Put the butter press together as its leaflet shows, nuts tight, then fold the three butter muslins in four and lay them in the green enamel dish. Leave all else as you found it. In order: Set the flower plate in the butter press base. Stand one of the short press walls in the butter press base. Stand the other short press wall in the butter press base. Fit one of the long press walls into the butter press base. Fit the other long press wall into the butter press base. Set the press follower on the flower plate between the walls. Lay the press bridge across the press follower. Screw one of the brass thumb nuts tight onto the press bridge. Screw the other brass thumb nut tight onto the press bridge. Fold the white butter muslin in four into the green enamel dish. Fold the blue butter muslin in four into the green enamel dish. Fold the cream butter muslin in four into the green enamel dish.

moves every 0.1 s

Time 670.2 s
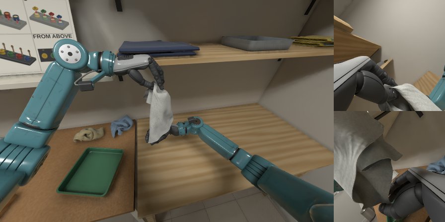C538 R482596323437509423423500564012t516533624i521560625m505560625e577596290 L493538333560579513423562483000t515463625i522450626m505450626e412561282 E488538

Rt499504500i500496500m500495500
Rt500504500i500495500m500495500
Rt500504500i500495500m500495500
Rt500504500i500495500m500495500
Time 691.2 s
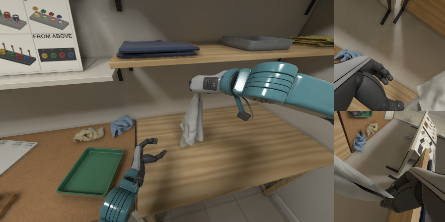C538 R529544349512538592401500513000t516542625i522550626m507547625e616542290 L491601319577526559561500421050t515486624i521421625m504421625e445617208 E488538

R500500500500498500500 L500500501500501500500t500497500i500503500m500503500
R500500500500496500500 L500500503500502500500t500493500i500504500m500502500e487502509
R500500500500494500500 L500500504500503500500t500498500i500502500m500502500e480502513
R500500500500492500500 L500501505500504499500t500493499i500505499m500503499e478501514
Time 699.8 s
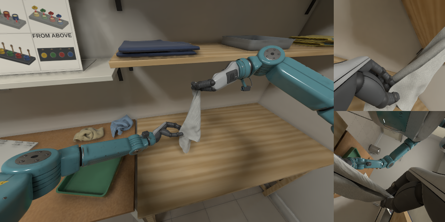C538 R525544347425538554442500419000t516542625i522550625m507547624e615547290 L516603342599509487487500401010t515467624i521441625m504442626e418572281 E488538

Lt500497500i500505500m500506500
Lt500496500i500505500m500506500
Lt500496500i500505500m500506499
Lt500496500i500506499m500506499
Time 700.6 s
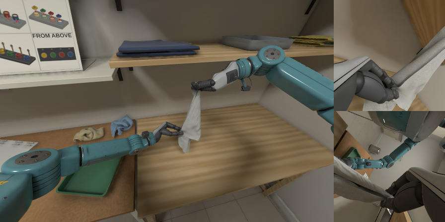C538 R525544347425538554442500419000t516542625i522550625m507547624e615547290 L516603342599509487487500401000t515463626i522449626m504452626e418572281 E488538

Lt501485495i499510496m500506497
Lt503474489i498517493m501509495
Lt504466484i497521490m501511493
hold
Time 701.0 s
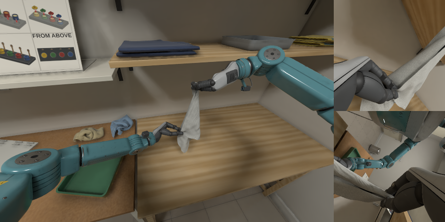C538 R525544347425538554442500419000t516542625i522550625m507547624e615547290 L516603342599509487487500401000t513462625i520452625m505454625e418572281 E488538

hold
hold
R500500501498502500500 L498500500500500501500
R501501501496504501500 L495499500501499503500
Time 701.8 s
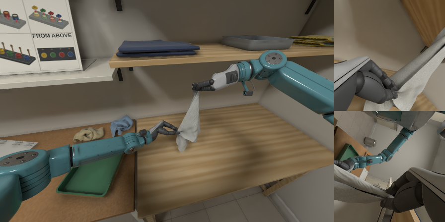C538 R527546348430542558432487428000t516542625i522550626m507546625e617547288 L511602342598519490490501401000t513461625i521454624m504454625e412570279 E488538

R504505504489510503500 L488495500502498508500
R503505503488510503500 L488495500501498507500
R503506503489510503500 L488494501501498507500
R503506503489510503500e505496493 L489494501502498508500
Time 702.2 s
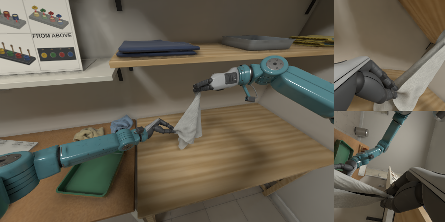C538 R528549350437549560423473442000t516542625i522550626m507546624e620547285 L506600343595530494493502400000t512461625i521455624m504454625e406569277 E488538

R503506504489510504500e505495493 L489495501502498508500
R502505504489510504500 L489495500502498507500
R502506504489510503500 L489495500502498508500
R502505503489510503500 L489493501502498508500
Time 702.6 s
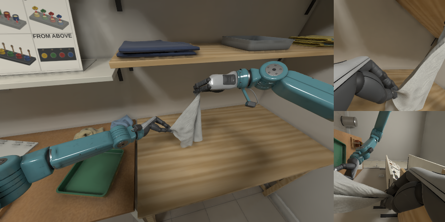C538 R530552352444557560417461460000t517542625i522550626m507546624e621546282 L501598343591541498495504400000t512460624i521455624m504454625e402570274 E488538

R502506503489510503500 L490493501501498507500
R502506504489510503500 L490493501501498507500
R502507504489510503500 L490494501502497508500
R502506504489510503500 L490494501502497508500
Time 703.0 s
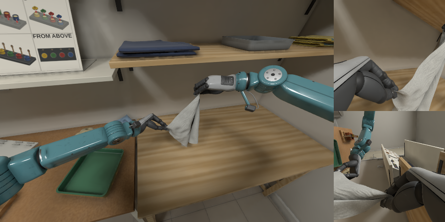C538 R531555353450564558415452480000t517542625i522550626m507546624e623545281 L497596344586551502499506400000t512460624i521455624m504453625e399569272 E488538

R501506503489510503500 L491494501502498508500
R501507503489510503500 L491493502502498507500
R501507504489510503500 L491494501501498507500
R501507504489510503500 L491494501501498508500
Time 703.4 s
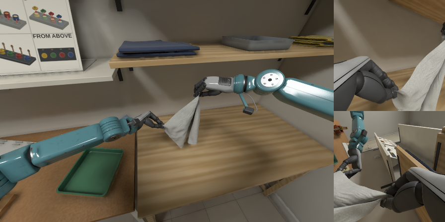C538 R531558355455571554415447500000t517542625i522550626m507546624e623544280 L492594344580560506501508400000t512460624i521455624m504453625e397566272 E488538

R501507503489510504500 L491493501502498508500
R501507504489511504500 L491493501502498508500
R501507504489511503500 L491493501502498508500
R500507504489510503500 L492492501502498508500
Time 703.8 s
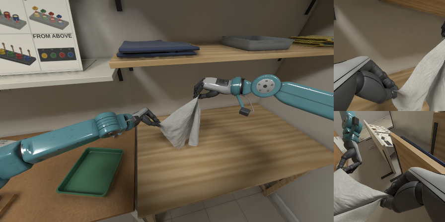C538 R532561356460577549420444522000t517542625i522550626m507546624e623542280 L488591345572569510503512401000t512460624i521455624m504453625e395562272 E488538

R500507504488510503500 L492493501501497507500
R500508504488510503500 L492492502501497507500
R500508503489510504500 L492493502502498508500
R500508503489511504500 L492493502502498508500
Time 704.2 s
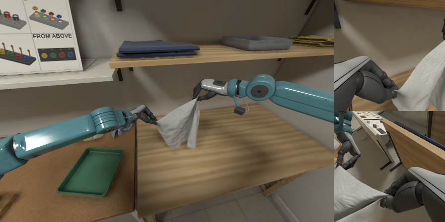C538 R532565357462583541427446542000t517542625i522551626m507546624e622541281 L484588346563576515505515401000t512460624i521455624m504453625e395558273 E488538

R500508504488511503500 L493493501501498508500
R500508504488510503500 L493492501501498508500
R500508504489510503500 L493493501502498508500
R500509504489510503500 L493492502502498508500
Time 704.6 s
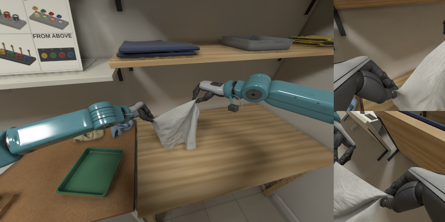C538 R532568359464588532437452561000t517542625i522551626m507546624e621542283 L481585346554582518506518402000t512459624i521455624m504453625e394554274 E488538

R500509503489510503500e497497505 L494492502501498508500
R500509504489511503500 L494492501501498508500
R499509504489511503500 L494492501502498508500
R498509503489510504500 L494491502502498508500
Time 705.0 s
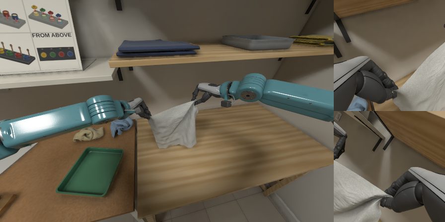C538 R532572360465591523450461577000t517542625i522551626m507546624e619540286 L478581347543588522507521402000t512459624i521454624m504453625e395549275 E488538

R499509503489510504500 L494492502502497508500
R499510504489510503500 L495492502502497507500
R499509503490509502500 L496493502501498506500
R499507502492507502500 L496494502501499506500
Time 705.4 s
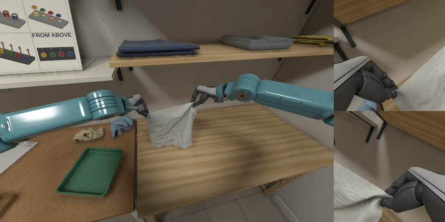C538 R531576361463592514463471588000t517542625i522551626m507546624e617541288 L475578348533591525508523403000t512459624i521454624m504453625e396545276 E488538

R499505502494505502500 L497495501501499504500
R499504501496504501500 L498497501501499503500
L499499500
hold
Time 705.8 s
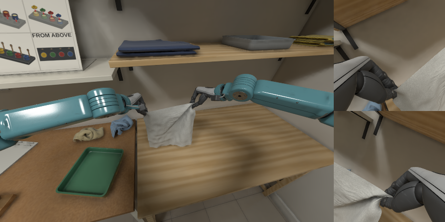C538 R531577361462592512467475591000t518542625i522551626m507546624e616541290 L474577348530592526509525404000t512459624i521454624m504453625e397544277 E488538

hold
hold
hold
hold
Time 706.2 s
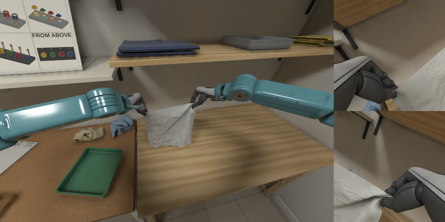C538 R531577361463592512467475591000t518542625i522551626m507546624e616541290 L474577348530592526509525404000t512459624i521454624m504453625e397544277 E488538

hold
hold
hold
hold
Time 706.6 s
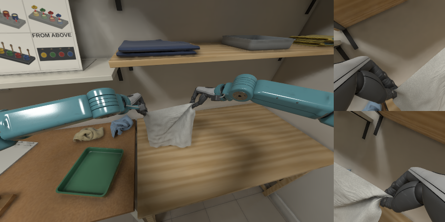C538 R531577361463592512467475591000t518542625i522551626m507546624e616541290 L474577348530592526509525404000t512459624i521454624m504453625e397544277 E488538

hold
hold
hold
hold
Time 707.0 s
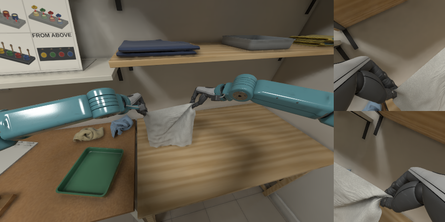C538 R531577361463592512467475591000t518542625i522551626m507546624e616541290 L474577348530592526509525404000t512459624i521454624m504453625e397544277 E488538

hold
hold
hold
hold
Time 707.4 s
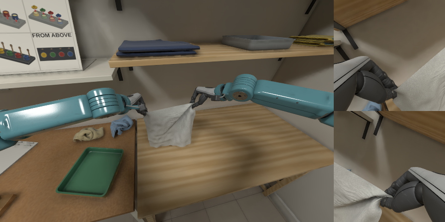C538 R531577361463592512467475591000t518542625i522551626m507546624e616541290 L474577348530592526509525404000t512459624i521454624m504453625e397544277 E488538

hold
hold
hold
hold
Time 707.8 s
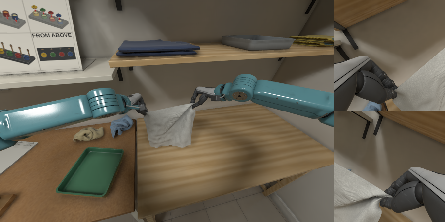C538 R531577361463592512467475591000t518542625i522551626m507546624e616541290 L474577348530592526509525404000t512459624i521454624m504453625e397544277 E488538

hold
hold
hold
hold
R500501504 L499500504
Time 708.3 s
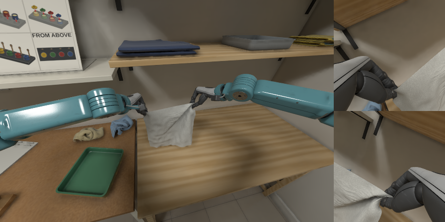C538 R531577361463592512467475591000t518542625i522551626m507546624e616541290 L474577349530592526509525404000t512459624i521454624m504453625e397544277 E488538

R499502508 L499501507
R498503510 L498503510
R497503512 L497504512
R497504514499500501500 L497504514e504498502
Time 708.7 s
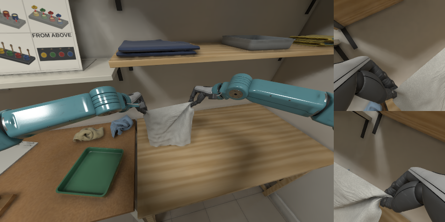C538 R530578366462592511467475591000t518542625i522551626m507546624e614542292 L473579353530592526508525403000t512459624i521454624m504453625e398545278 E488538

R497505515 L497505515
R497507514 L497506515
R497509513 L497508513
R498509511 L497509511500500500500
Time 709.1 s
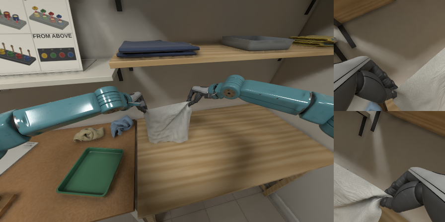C538 R528582372462592511467476591000t518542625i522551626m507546624e610543296 L472582359530592526509525403000t512459624i521454624m504453625e400546279 E488538

R499511508500501500500 L498511508
R500513502 L500513502
R500514495 L501514495
R502516489 L502516489
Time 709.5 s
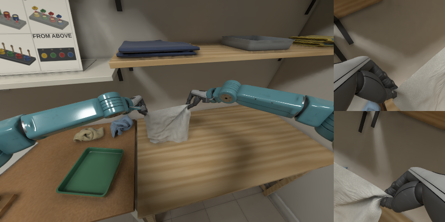C538 R528588372462592511468476592000t518542625i522551626m507546624e609545296 L472588359530592526508525403000t512459624i521454624m504453625e401549279 E488538

R503518485 L503518485
R504518483 L504518483
R504517483 L504518482e496509496
R504517483 L504517483
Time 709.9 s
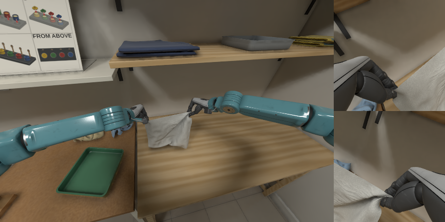C538 R530595365462592511468476592000t517542625i522551626m507546624e613548293 L474595352530592526509525404000t512459624i521454624m504453625e399554277 E488538

R503517483 L503517484
R503516484501500501500 L503516484500499500500
R503516484 L503516484501499500500
R504516484501500500500 L504516484
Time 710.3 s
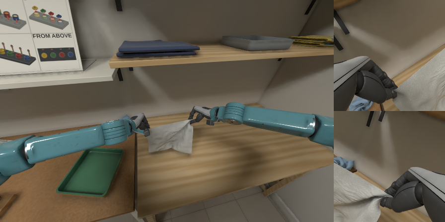C538 R531602358461591512468474591000t517542625i522551626m507546624e616551288 L475602345530591527509526404000t512459624i521454624m504453625e398559275 E488538

R503515484 L504516484501500500500
R504515484501501501500 L504515483
R504515483 L504515483501500500500e499509495
R504515482 L503515483
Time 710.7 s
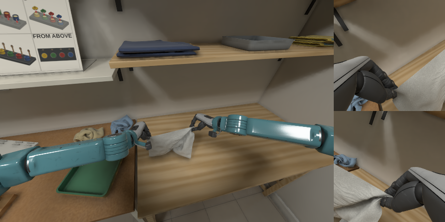C538 R533609351461591514469473591000t517542625i522551626m507546624e619555284 L477609338530591529509527404000t512459624i521454624m504453625e397564273 E488538

R503515483501500500500 L503515483501500500500
R503515483 L504514483
R504514482 L504514483501499501500
R504513482501500501500 L504514482
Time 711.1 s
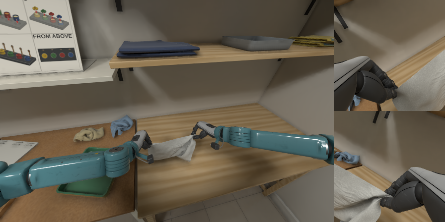C538 R535615343460591515469471591000t517542625i522551626m507546624e621557280 L478615331529591530510529405000t512459624i521454624m504453625e397570270 E488538

R504514482 L504514482501500500500
R504514482 L503513482e500510495
R503513483500501500500 L503513482e501509496
R504513482 L504513482e502510495
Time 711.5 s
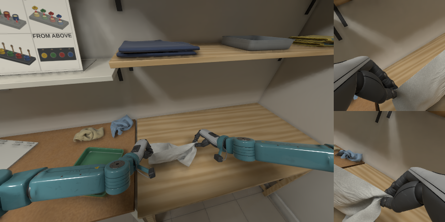C538 R536620336460590516470471591000t517542625i522551626m507546624e623559275 L480620323529590531510529405000t512459624i521454624m504453625e397574268 E488538

R504513482501500500500 L504513482501499500500e503512494
R504512481 L505512482
R504512481 L504513481
R504513481 L504513481
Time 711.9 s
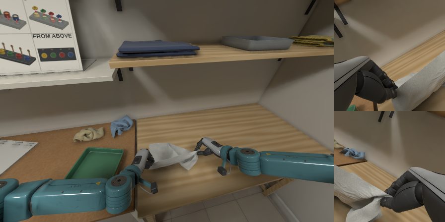C538 R538626328460590517470470590000t517542625i522551626m507546624e625560271 L481626315529590532511530405000t512459624i521454624m504453625e398580265 E488538

R504512481500500501500 L504512481
R504511482 L504511482501500500500
R504511483501501500500 L504510483e503509495
R503510484 L504509484e504507496
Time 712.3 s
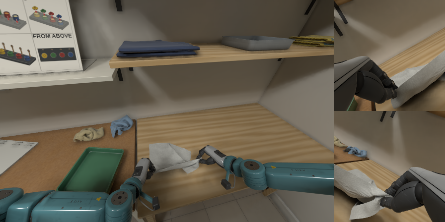C538 R540631320459590518471468590000t517542625i522551626m507546624e626561268 L483630308529590533511531406000t512459624i521454624m504453625e399585262 E488538

R503509485 L503509485e504508495
R503507487 L503508487e503508495
R502506488 L503507488e503507495
R502505490 L502505490501500500500e503505496
